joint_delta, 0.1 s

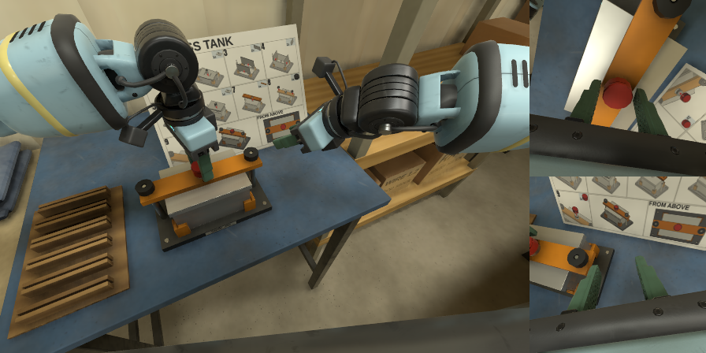R joints 124 46 -102 117 -113 42 39, 548 -88 151, 52 52 -68, 71 -71 0, 47. L joints 117 26 -86 97 -87 95 -166, 498 92 130, 0 0 -100, 84 54 0, 45. Torso joints 427. Base. Head -5 50. Camera 180 -7 466, 64 -6 -77, -9 -100 0

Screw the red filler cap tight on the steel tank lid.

L500500500500500500595500 B500500500
